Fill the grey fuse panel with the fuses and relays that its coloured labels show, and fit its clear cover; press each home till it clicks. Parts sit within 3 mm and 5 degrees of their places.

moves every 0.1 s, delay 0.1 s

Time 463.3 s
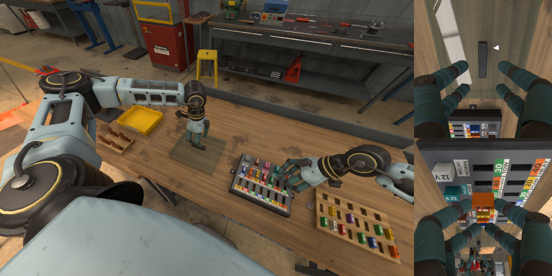C553 R569628297459589518458500409025t518480631i519521631m481512629r481488629e622559219 L492625339500600500542500591038t519527631i519473631m481473631r481527631e418557321

Rt500502500i500496499m500505502r500495502
R500502499i500496499r500496501
Rm500503500
Rt500502499i500497499m500502500r500498500
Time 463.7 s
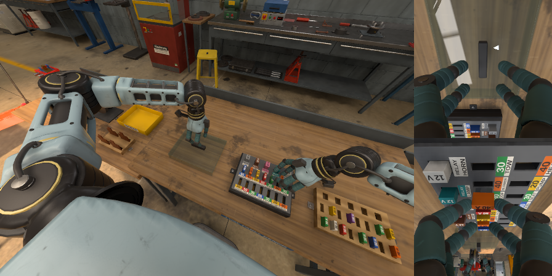C553 R568629297459589519458500409026t518479631i519521631m481517630r481483630e621557220 L492624339500600500542500591038t519527631i519473631m481473631r481527631e418557321

hold
Rr500499500
R500502499m500501500
R500508499t500503499i500495499m500499500r500501500
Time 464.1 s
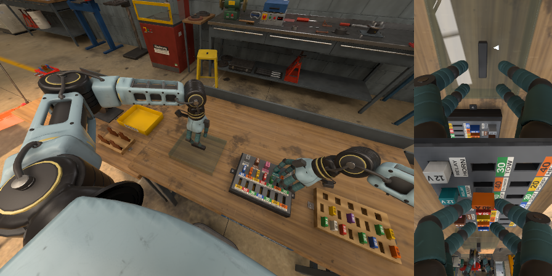C553 R569630297459589519458500409026t518479631i519521631m481518630r481482630e621557220 L492624339500600500542500591038t519527631i519473631m481473631r481527631e418557321

R500513500t500504499i500493498m500497499r500503499
R500514500i500492498m500496499r500504499
R500512499t500502500i500496499m500499500r500501500
R500509499t500499500i500501500m500502500r500498500
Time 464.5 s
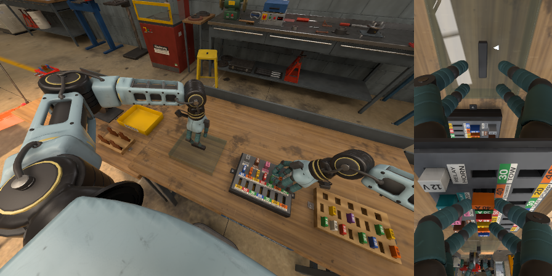C553 R569634298459589519458500409025t518479631i519521631m481515630r481485630e621559221 L492624339500600500542500591038t519527631i519473631m481473631r481527631e418557321

R499506499t500498500i500503500m500505501r500495501
Rt500496500i500504500m500507501r500493501
R500495499i500503500
R501483498r500497500
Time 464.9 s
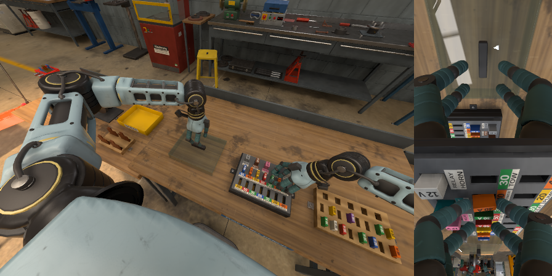C553 R569636298459589519458500409033t518476631i519525631m481521630r481479631e621559222 L492624339500600500542500591038t519527631i519473631m481473631r481527631e418557321

R512476493m500502500r500497500
R530478483m500502500
R546486474i500499500m500502500r500498500
R555494469
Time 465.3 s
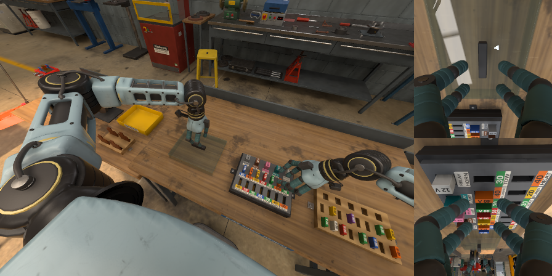C553 R580628292459589519458500409034t518475631i519526631m481524631r481476631e623557212 L492624339500600500542500591038t519527631i519473631m481473631r481527631e418557321

R559498467
R560500467
R560500467
R560500467
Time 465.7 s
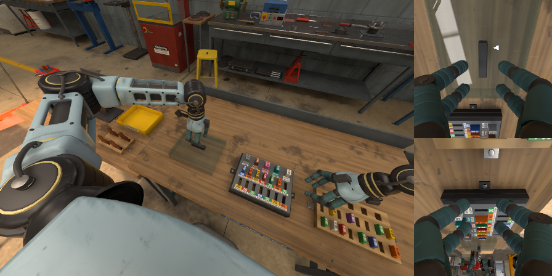C553 R598628282458589519458500409034t518475631i519525631m481524631r481476631e623558198 L492624339500600500542500591038t519527631i519473631m481473631r481527631e418557321

R560500467
R560500467m500501501
R559500468
R560500468m500501500r500499500
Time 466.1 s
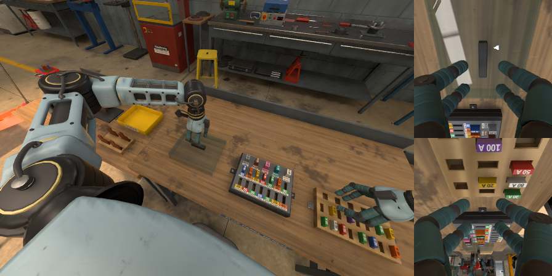C553 R619628271458589519458500409034t518475631i519525631m481525631r481476631e621559189 L492624339500600500542500591038t519527631i519473631m481473631r481527631e418557321

R558502468
R556505469
R546511474
R530516482e503501509
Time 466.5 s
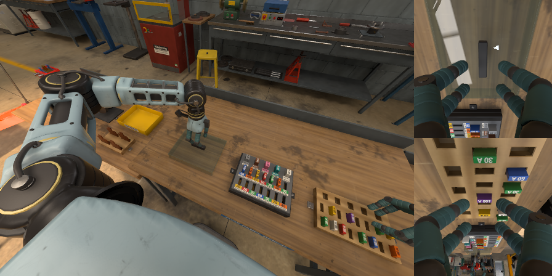C553 R640630260458589519458500409034t518475631i519525631m481525631r481475631e621559188 L492624339500600500542500591038t519527631i519473631m481473631r481527631e418557321

R515516490e503500509
R506510496
hold
hold
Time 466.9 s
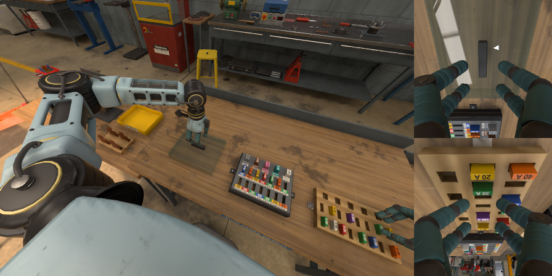C553 R643634258458589519458500409034t518475631i519525631m481525631r481475631e621559190 L492624339500600500542500591038t519527631i519473631m481473631r481527631e418557321

hold
R498505500
R497512501
R497515501
R498514500t500505500i500495500m500496500r500504500
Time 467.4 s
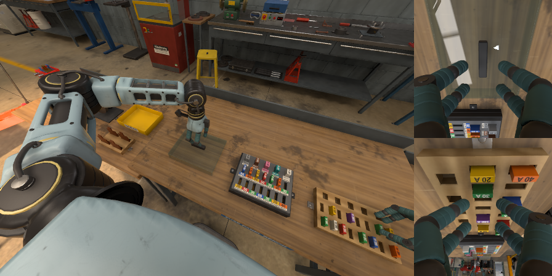C553 R642636259459589519458500409034t518475631i519525631m481525631r481475631e622560191 L492624339500600500542500591038t519527631i519473631m481473631r481527631e418557321

R499510499
R499506499m500496500r500504500
Rt500504499i500492498m500494499r500506499
R499498500t500511496i500481493m500484494r500516494
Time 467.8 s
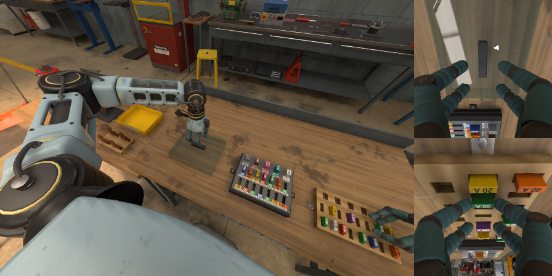C553 R642640259459589519458500409027t518479631i519522632m481522631r481479631e622561192 L492624339500600500542500591038t519527631i519473631m481473631r481527631e418557321

R499488500t500516494i500475489m500478491r500522491
R498475500t500512496i500481493m500487495r500513495
R491461503t500510497i500484495m500497500r500502500
R481453508t500508498i500488497m500504503r500495503
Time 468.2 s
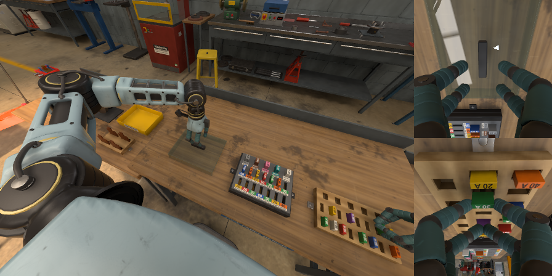C553 R641633259459589519458500409024t518480631i519520631m481507626r481493626e621559189 L492624339500600500542500591038t519527631i519473631m481473631r481527631e417557321

R465462517t500506499i500491497m500506503r500493503
R451478525t500504499i500492498m500507503r500493503
R443492530t500503499i500493498m500507502r500493502
R440498531i500495498m500506501
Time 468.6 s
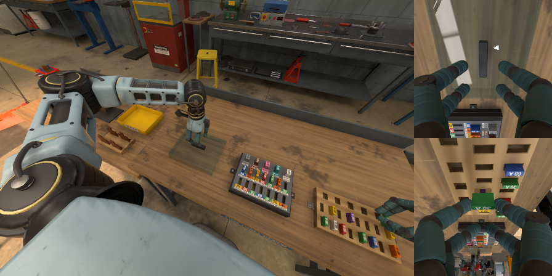C553 R627623267460590519458500409025t518480631i519521631m481513629r481486629e621558187 L492624339500600500542500591038t519527631i519473631m481473631r481527631e418557321

R439499531t500503499i500496499m500505501r500496501
R438499531r500497501e505497520
R438499531i500495499e506496526
R438500531t500504499i500492498m500499500r500501500e505496531
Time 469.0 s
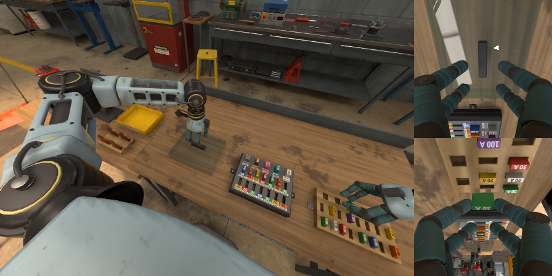C553 R609624277459590519458500409026t518480631i519521631m481518630r481483630e622557193 L492624339500600500542500591038t519527631i519473631m481473631r481527631e418557321

R438500531m500498499r500502499e502496535
R439501531t500505499
R441503530t500504499
R445508528i500493498
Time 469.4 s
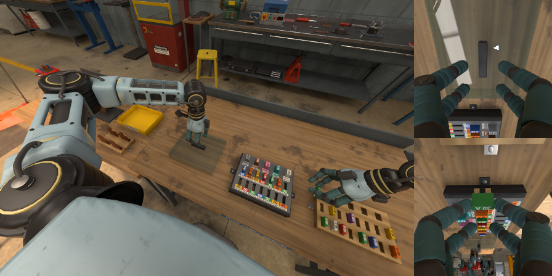C553 R585624289459589518458500409025t518480631i519521631m481516629r481484629e623556206 L492624339500600500542500591038t519527631i519473631m481473631r481527631e418557321

R460514520r500499500
R477517511i500494498m500501500
R491514503
hold
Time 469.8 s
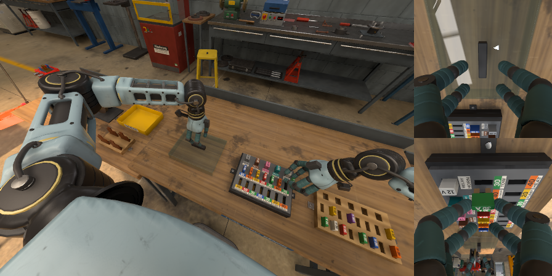C553 R575628294459589518458500409025t518480631i519521631m481516629r481483629e623557215 L492624339500600500542500591038t519527631i519473631m481473631r481527631e418557321

Ri500492498m500499500r500501500
Rt500506499i500491498m500497500r500503500
Ri500490497
R500501499i500491498
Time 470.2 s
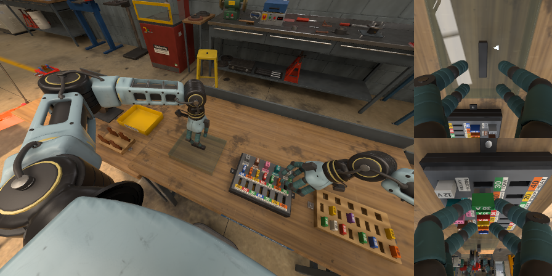C553 R575629295459589519458500409025t518480631i519521631m481515629r481485629e622558215 L492624339500600500542500591038t519527631i519473631m481473631r481527631e418557321

R500506499t500504499i500493498m500501500r500499500
R500512499t500503499i500494499m500503501r500497501
R499515499i500495499m500504501r500496501
R499514499t500502499i500496499m500502500r500498500
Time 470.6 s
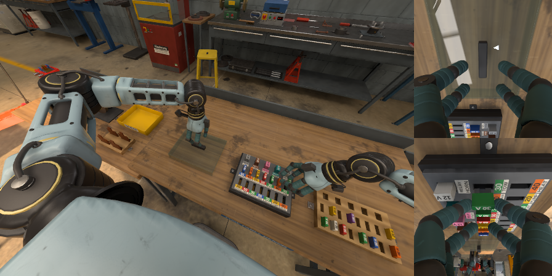C553 R575633295459589519458500409025t518480631i519521632m481516630r481484630e622559216 L492624339500600500542500591038t519527631i519473631m481473631r481527631e418557321

R499511499t500501500i500499500m500499500r500501500
R500507499t500499500i500501500m500499499r500501499
R500503499t500497500i500503500m500501500r500499500
R500500499t500495500i500504500m500504500r500496500
